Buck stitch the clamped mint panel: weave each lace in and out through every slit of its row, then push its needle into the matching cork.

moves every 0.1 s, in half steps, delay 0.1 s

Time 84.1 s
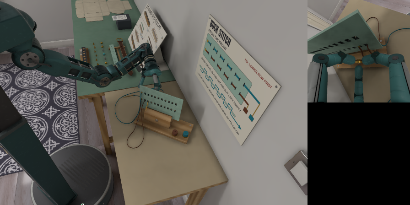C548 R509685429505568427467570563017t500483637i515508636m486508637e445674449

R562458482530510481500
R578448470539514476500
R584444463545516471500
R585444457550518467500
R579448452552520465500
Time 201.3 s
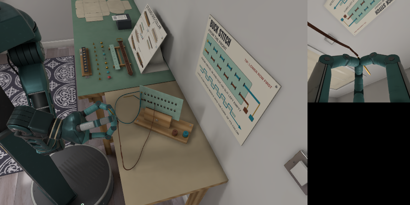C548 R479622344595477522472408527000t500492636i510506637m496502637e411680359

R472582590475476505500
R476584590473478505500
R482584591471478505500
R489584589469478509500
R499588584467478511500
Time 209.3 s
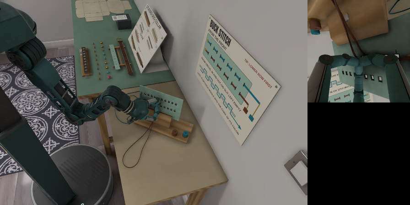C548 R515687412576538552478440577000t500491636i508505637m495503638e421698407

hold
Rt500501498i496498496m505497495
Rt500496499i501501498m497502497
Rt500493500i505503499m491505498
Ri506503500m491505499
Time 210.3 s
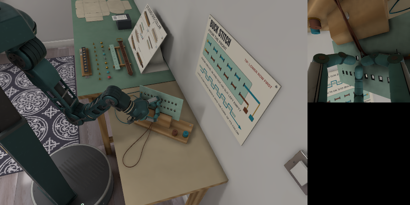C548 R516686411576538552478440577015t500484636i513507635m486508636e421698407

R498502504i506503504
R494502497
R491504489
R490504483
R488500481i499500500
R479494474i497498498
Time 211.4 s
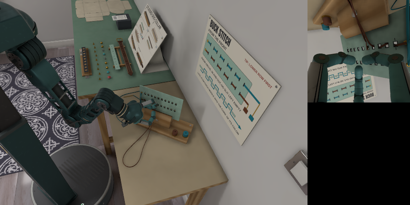C548 R511680403580535549481437576017t500483636i514508637m486508636e420698403

R534398482526540485500
R536396484532544481500
R537406488538546482500
R537420492540546484500
R537432494542546484500
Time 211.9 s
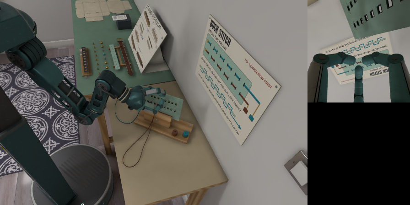C548 R521654398597513522497421561016t500483636i514508637m486508636e435691403

R536444498542544484500
R534458504542544484500
R531468509544544487500
R529480515544544487500
R526492521541546488500
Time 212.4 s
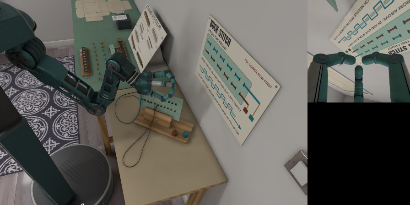C548 R530640396598498483503403526016t500484636i514508637m486508636e446683412

R523504529539546488500
R518514536539546488500
R511524543537548488500
R505534551538550486500
R498548558536552486500
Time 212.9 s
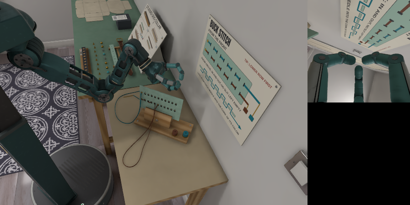C548 R535642404582502443495401489016t500483636i514508637m486508636e451678427

R491558563532552485500
R483570565530552483500
R475582564528552483500
R466592557528554483500
R460600550526554481500
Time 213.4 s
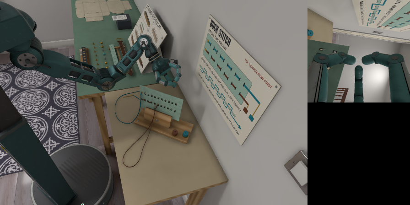C548 R531659419547513413470409470016t500483636i514508637m486508636e450673442

R456602538524552482500
R455598527524548486500
R458586518519542488500
R465570508515536492500
R474550503511526493500
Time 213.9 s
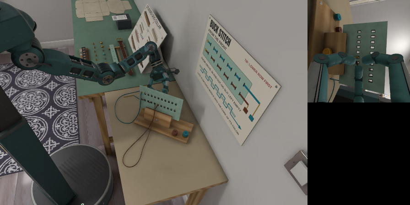C548 R519684428507528404444422473016t500483636i514508637m486508636e449671448

R482532502509518495500
R490518501
hold
hold
hold
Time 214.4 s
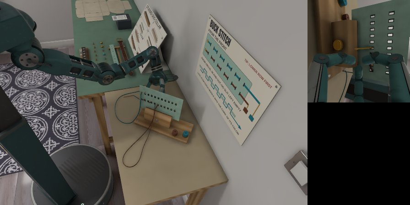C548 R515693429495533406438425477016t500483636i514508637m486508636e450671448

R502500496506498499500
R505500494511496495500
R505498490515492492500
R507496489519488488500
R505494487524486484500
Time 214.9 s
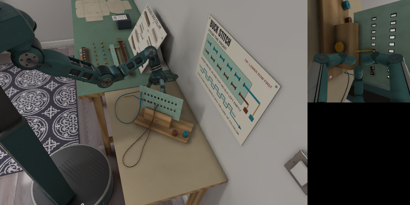C548 R516693428501542409436431468016t500483636i514508637m486508636e448673445

R504488484524484482500
R501484486520484482500
R499484488516486484500
R499488486511488487500
R500496484507492491500
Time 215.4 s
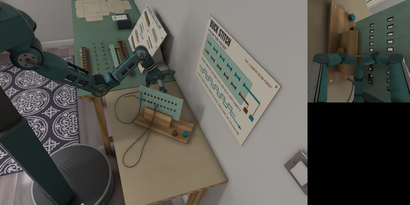C548 R517690425520557420432449447016t500484636i514508637m486508636e442682439

R504508480
R507514477
R506516479
R506514483500500500500
R503508488
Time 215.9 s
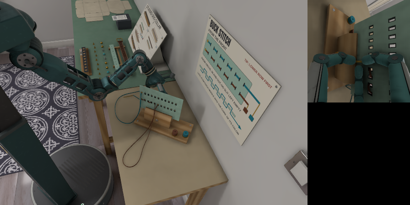C548 R518692419524558422432452444016t500483636i514508637m486508636e440685434

hold
hold
R500500500t500502500i497499500m502499500
Rt500505500i496497500m504498500
Ri496497500m504498500
Rt500504500i495497500m504498500
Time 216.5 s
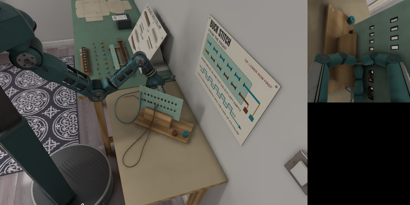C548 R519693418524558422432452444010t500487636i511507637m488507636e440686433

Rt500504500i495497500m504498500
Rt500504500i495497500m504498500
Rt500505500i495497500m500500499
Rt500501499i498499499m502499499
Rt500503497i495497495m506497496
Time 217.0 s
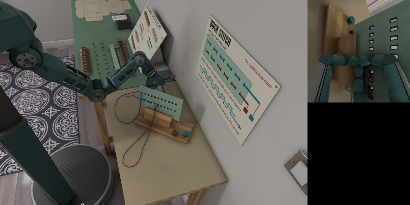C548 R519693418524558422432452444002t500492638i507504638m490506637e440685433

hold
R500502500t500504497i494496495m507496496
R503506506t500505497i493496495m508495496
R506510515t500505496i492495494m509495495
R508510517m509495494
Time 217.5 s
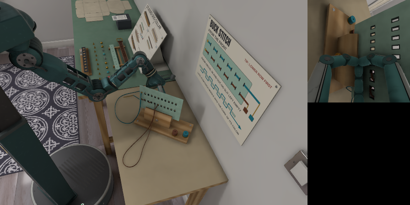C548 R519694419524558422432452444002t500492637i507504637m490506637e440685434

R506508515t500506495
R503504508
Ri491495492m510494493
R500500500
Rt500507494i490494491m511494492
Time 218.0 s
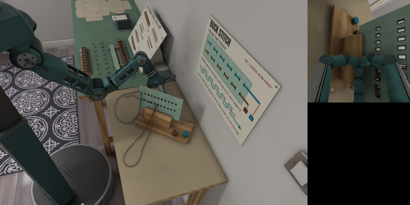C548 R520695422524558422432452444002t500492637i507504638m490506637e440685435

R500502502502500500500
R499510510508500501500t500508494i488493490m512493491
R500520520516500500500t500509493m513492490
R498532534524502501500i487493489m514492490
R497542546534502502500
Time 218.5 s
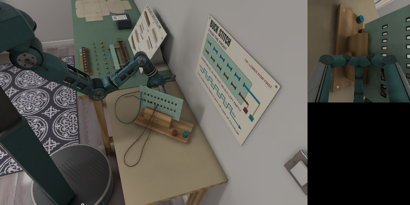C548 R520698425524564427432457440002t500492637i507504637m490506637e440685435

R492548559542504504500
R486552571550504507500t500510492i486492487m515491488
R481550580553506510500t500509492i487492488m514492489
R477544586555508512500t500510492i486492487m515491488
R473536586555508514500t500511491i484491486m517490487
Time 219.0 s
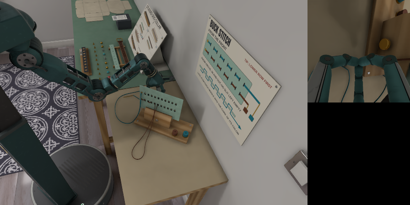C548 R516712444516590458431480431002t500492637i507504637m490506637e440686434

R471528581551508515500t500512490i483490484m518490485
R473518569543506515500t500513489i482490483m519489484
R476512556535506514500
R484514539525504511500t500511490i484491485m517490486
R490518523515502508500t500509492i487492488m514492489
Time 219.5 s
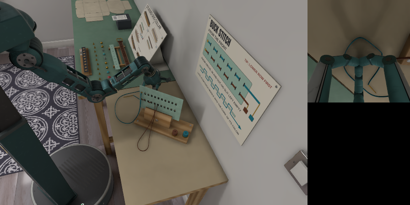C548 R509718464502600496428498431001t500493637i507504637m490506637e439687433

R495522510
R498524502
R500516500
hold
R500502500m515491488
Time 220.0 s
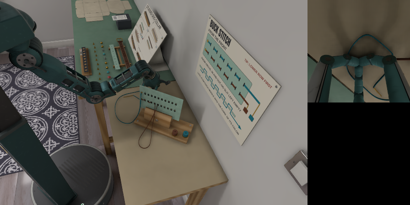C548 R508723466500600500427500431001t500493637i507504637m490506637e437688432

Rt500510492i485492487m516491488
Rt500510491i485491486m517490487
Rt500512490i483490484m518490485
Rt500512489i482490483m519489484
hold
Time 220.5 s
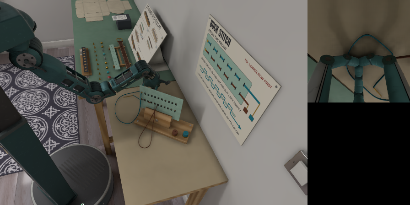C548 R508723466500600500427500431001t500493637i507504637m490506637e437688432

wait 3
Rt500512490i483490484m518489485
Rt500506493i489494489m513493490
Rt500497498i500500496m503498496
Rt500492500i507504499m496502499
Rt500491501i508505500m495503500
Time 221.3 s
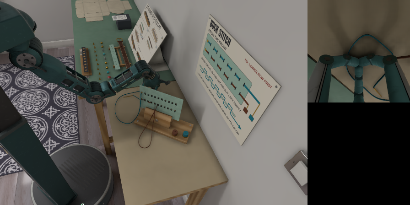C548 R508723466500600500427500431003t500491635i507504636m490506636e437688432

Rt500492501i508505501
Ri503502501m498501501
hold
R500498500
R500488500500498500500t500501500
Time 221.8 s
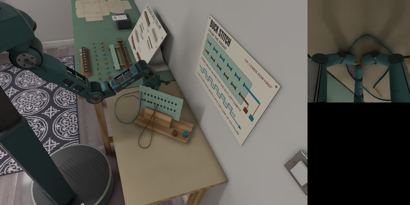C548 R508723466500600500427500431018t500482636i515509637m486508636e437688432

R498478498500492500500t500502500
R496480496500480500500
R495488493500466500500
R495492491500452500500
R493490491500444500500
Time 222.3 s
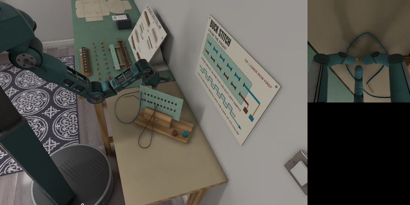C548 R507719465500600500442500419017t500484636i515508637m486508636e439687431

R491490489500440500500
R489490489500438500500
R489490489500438502500
R491490489500442502500
R493492491500450502500
